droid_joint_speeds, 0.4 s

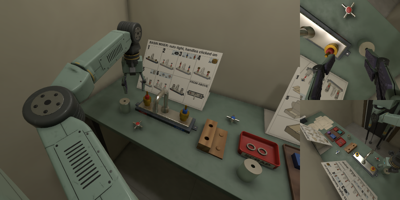R joints -81 105 80 75 78 103 146, 662 392 142, 0 0 -100, -60 80 0, 69. Torso joints 583. Base. Head 31 40. Camera 229 44 523, 66 40 -64, 52 -86 0

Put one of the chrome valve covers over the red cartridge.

[-0.18, -0.09, 0.06, 0.05, 0.07, -0.09, -0.11, 0.43, 0.000, 0.000, 0.000, 0.000, 0.00, 0.00]
